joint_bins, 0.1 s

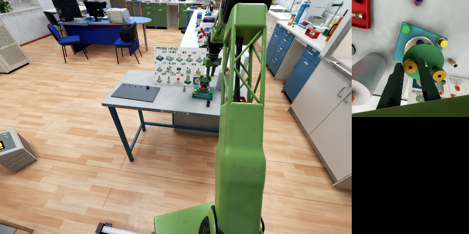R joints 18 41 85 0 55 155, 905 -272 158, 0 0 -100, -12 99 0, 27. Torso joints 633. Base. Camera 21 176 679, 71 -16 -69, -22 -97 0

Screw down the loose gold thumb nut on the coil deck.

128 128 128 128 128 128 94 128 128 128 128
